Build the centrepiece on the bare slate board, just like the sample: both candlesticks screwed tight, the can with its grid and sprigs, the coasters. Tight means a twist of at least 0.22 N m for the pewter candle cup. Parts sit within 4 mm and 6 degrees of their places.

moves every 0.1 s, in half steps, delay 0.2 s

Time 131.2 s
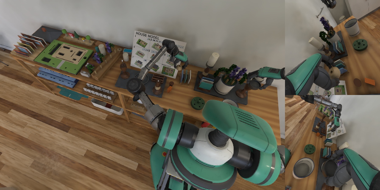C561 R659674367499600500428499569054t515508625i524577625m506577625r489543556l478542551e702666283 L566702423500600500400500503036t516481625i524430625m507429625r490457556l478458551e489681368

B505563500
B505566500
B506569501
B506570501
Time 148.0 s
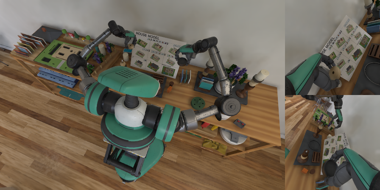C561 R563675411499600500427499569054t515508625i524577625m506577625r489543556l478542551e605666327 L479684458496600504427500432041t515484624i524428626m506427625r490457556l478458550e392675410

B471531499
B477524499
B486515500
hold
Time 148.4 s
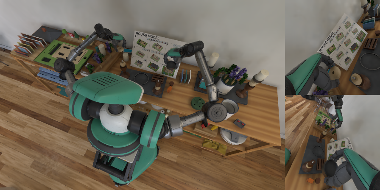C561 R544674403500600500428500569054t515508625i524577625m506577625r489543556l478542551e588666320 L460683451497600504427501432041t515484624i524428626m506427625r490457556l478458550e375675403

hold
hold
hold
hold
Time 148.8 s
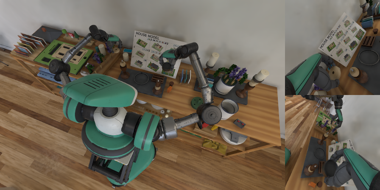C561 R539674401500600500428500569054t515508625i524577625m506577625r489543556l478542551e583666318 L455683449497600504427500432041t515484624i524428626m506427625r490457556l478458550e370675401

hold
hold
hold
hold
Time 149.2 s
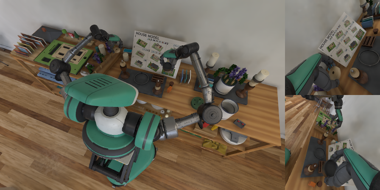C561 R540674401500600500428500569054t515508625i524577625m506577625r489543556l478542551e583666318 L455683449497600504427500432041t515484624i524428626m506427625r490457556l478458550e370675401

hold
L499504498500504500500
L498512497500508500500
L498524497500510500500
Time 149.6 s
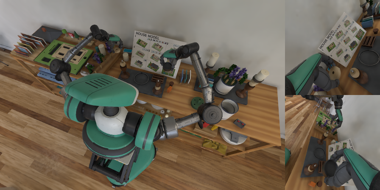C561 R540674401500600500428499569054t515508625i524577625m506577625r489543556l478542551e583666318 L456683449497600504427500432041t515484624i524428626m506427625r490457556l478458550e370675401

L499532498500510500500
L499530498
L499524498500504500500m501508498
hold
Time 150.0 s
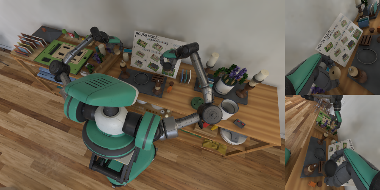C561 R540674401500600500428499569054t515508625i524577625m506577625r489543556l478542551e583666318 L456688449497600504422500437041t515484624i524428626m506427625r490457556l478458550e369677400

hold
hold
L511504487502500499500
L524508473
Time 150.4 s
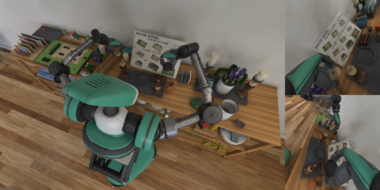C561 R540674401500600500428499569054t515508625i524577625m506577625r489543556l478542551e583666318 L456691448497600504421500438041t515484624i524428626m507427625r490457556l478458550e368678400

L531512462503500498500
L533514461
L524516470
L513516483
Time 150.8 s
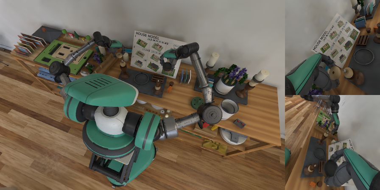C561 R540674401500600500428500569054t515508625i524577625m506577625r489543556l478542551e583666318 L460693444498600505421502438041t515484624i524428626m507427625r490457556l478458550e368679400

L506520494
L502524499
L500532500
L499538498
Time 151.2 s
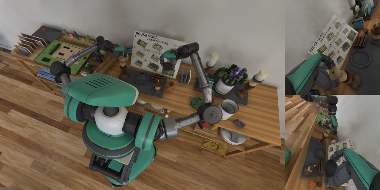C561 R540674401500600500428500569054t515508625i524577625m506577625r489543556l478542551e583666318 L463696440498600506421502438041t515484624i524428626m507427625r490457556l478458550e368680400

L499532498
L500518500
hold
hold
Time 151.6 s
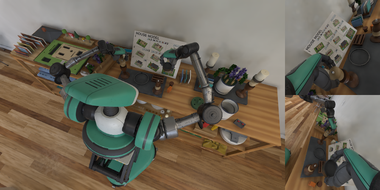C561 R540674401500600500428500569054t515508625i524577625m506577625r489543556l478542551e583666318 L463703440498600506421502438041t515484624i524428626m507427625r490457556l478458550e367682399

hold
Lt501488499i499506499m500506498
L500500500t500496500i500502500m500502500
Lt500501500i500499500m500499500
L500498500t500501500i500498500m500498500
L499490498t500501500i500498500m500498500
L497476499t500502500i500498500m500498500
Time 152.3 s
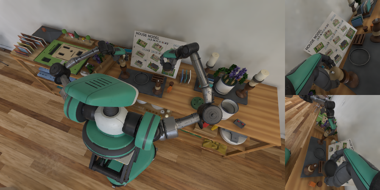C561 R540674401500600500428499569054t515508625i524577625m506577625r489543556l478542551e583666318 L463704440498600506421502438043t515485624i524427626m507427626r490457556l478458550e367682399

L490460503500498500500t500505500i500493500m500493500r500501501l500501501e500482500
L479450512500494500500t500510500i500488500m500488500r500500503l501503503
L460448527500490500500t500514500i499484500m500485500r500501505l500501504
L440454541499486498500t500513500i499485500m500486500r500503505l500501503
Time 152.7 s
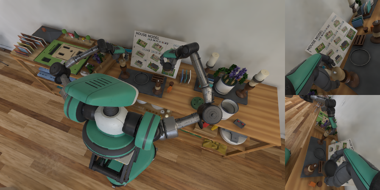C561 R540674401500600500428499569054t515508625i524577625m506577625r489543556l478542551e583666318 L463700440498600506422502438049t515487624i524424626m507423626r490457556l478459551e367681400

L424464552499484498500t500507500r500502506l501500505
L413472561499482498500
L408482565498480501500l501500504
L408490565498478501500r500500502
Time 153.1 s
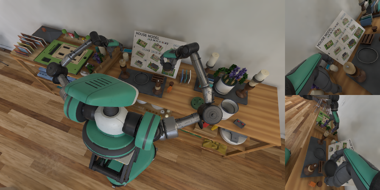C561 R540674401500600500428499569054t515508625i524577625m506577625r489543556l478542551e583666318 L451690448499600505428503431082t515502625i524405626m507406626r490460562l478461555e364678397

L408496565500480500500
L408498565500480500500
L408498565499480498500e490494490
Rt499516499i499490498 L408502565499478498500e494496494
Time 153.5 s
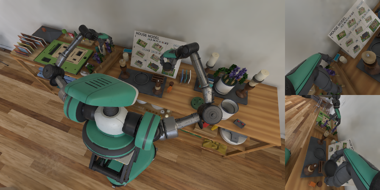C561 R540674401500600500428499569054t515508625i524577625m506577625r489543556l478542551e583666318 L432688462498600503438502421083t515502625i523405626m507405626r490460566l479461559e360678393

L413514561500478500500e495500496
L423532555500480500500e494506494
L434556546500480500500e491510492
Rt502516499 L443574541500480500500e489514488
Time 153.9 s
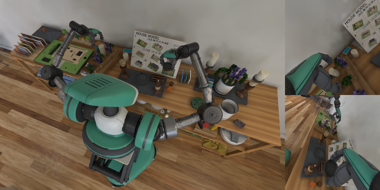C561 R540674401500600500428499569053t514508624i524576625m506577625r489543556l478542551e583666318 L414689475499600502451501413083t515502625i523405626m507405626r490460566l479461559e358678392

L447588537500480500500e488516486
L451592535500480500500e491512492
L453596531499480498500e492518491
L458594531499480498500e497520495
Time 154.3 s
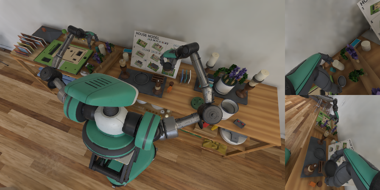C561 R540674401500600500428499569053t514508624i524576625m506577625r489543556l478542551e583666318 L401703485499600501464501407083t515502625i523405626m507405626r490460566l479461559e356680390

L466586526500484500500e500512500
L473578517500488500500e502512503
L484554509
L495534503
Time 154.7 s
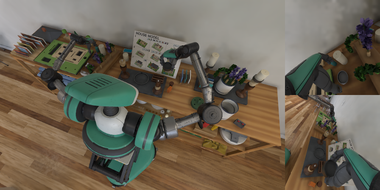C561 R540674401500600500428499569053t514508625i524576625m506577625r489543556l478542551e583666318 L392723491500600500477500403083t515502625i523405626m507405626r490460566l479461559e356684389

L500516500
hold
hold
hold
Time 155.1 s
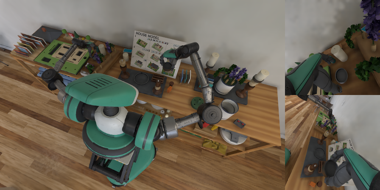C561 R540674401500600500428499569053t514508625i524576625m506577625r489543556l478542551e583666318 L390732492500600500479500402083t515502625i523405626m507405626r490460566l479461559e356685389

L499510498
Rt503516499 L501522497
L501538497
L502550499500498500500
L502552499
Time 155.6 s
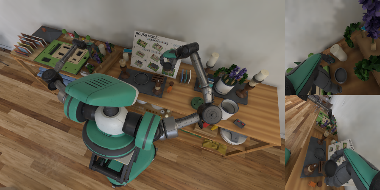C561 R540674401500600500428499569053t515508625i524576625m506577625r489543556l478542551e583666318 L390734492500600500479500402083t515502625i523405626m507405626r490460566l479461559e356686389

L502546499
Rt500516499 L499534498
L499522498
L499510498
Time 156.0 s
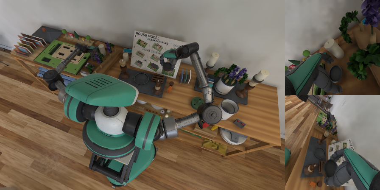C561 R540674401500600500428500569053t516508625i524576625m506576625r489543556l478542551e583666318 L391744492500600500480500402083t515502625i523405626m507405626r490460566l479461559e356688389

hold
L500500500
hold
Lt500498500i500501500m499502500
Lt500496500i500503500m499504500
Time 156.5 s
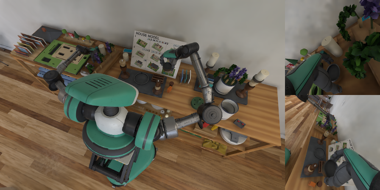C561 R540674401500600500428499569053t516508625i524576625m506576625r489543556l478542551e583666318 L391747492500600500480500402083t515502625i523405626m507405626r490460566l479461559e356689389

Lm500504500
Lt500496500i500503500m500505500
Lt500496500i500503500m500505500
Lm500505500
Lt500497500i500503500m500505500
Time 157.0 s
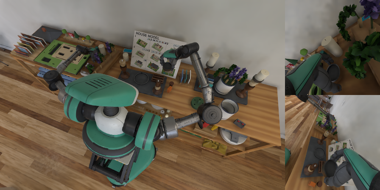C561 R540674401500600500428500569053t516508625i524576625m506576625r489543556l478542551e583666318 L391747492500600500480500402075t515498625i523408626m506409626r490460566l479461559e356689389

Lt500497500m500505500
Lt500496500i500502500m500505500
Li500503500m500505500
Rt499516499 Lt500496500m500506500
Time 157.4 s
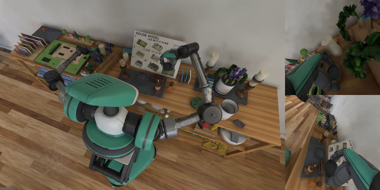C561 R540674401500600500428500569053t516508625i524576625m506576625r489543556l478542551e583666318 L391747492500600500480500402066t515494625i523411626m506416626r490460566l479461559e356689389

Li500503500m500500499
Lt500501500i500503500
Li500503500
Li500503500
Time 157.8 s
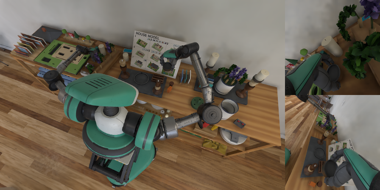C561 R540674401500600500428500569053t515508625i524576625m506577625r489543556l478542551e583666318 L391747492500600500480500402060t515491625i523414626m506420626r490460566l479461559e356689389

Li500504500
hold
Li500504500
Rt502516499 Li500505500
Li500501500
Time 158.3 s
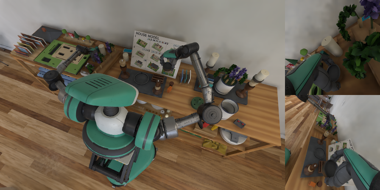C561 R540674401500600500428500569053t514508625i524576625m506577625r489543556l478542551e583666318 L391747492500600500480500402059t515492625i523419626m506418625r490460566l479461559e356689389

Lt500495500i500502499m500502500
Lt501488500i500504499m500505500r500500497l500500498
L500496500t501484499i500506499m500507499
L500488500t501486499i500507499r500500497l501500497
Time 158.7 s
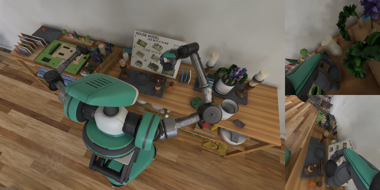C561 R540674401500600500428500569053t515508625i524576625m506577625r489543556l478542551e583666318 L391747492500600500480500402057t515492625i523421625m506419625r490460566l479461559e356689389

L499476498t501485499i499509499m500507499r500500497
L502456495502498499500m500508499l501499498
L505436488502496499500i499509499r500500497l500500498
L511416478500492500500t501485498r500500497l500500498
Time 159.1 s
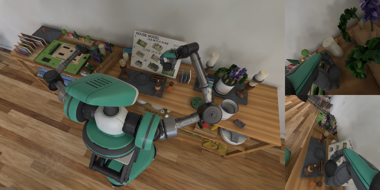C561 R540674401500600500428500569053t515508625i524576625m506577625r489543556l478542551e583666318 L391744492500600500480500402054t515490625i524421625m506420625r490460562l479461556e356688389

L513402470498488501500
L514396464498484501500r500499497l500499498
L518396462500482500500
L519394460500482500500
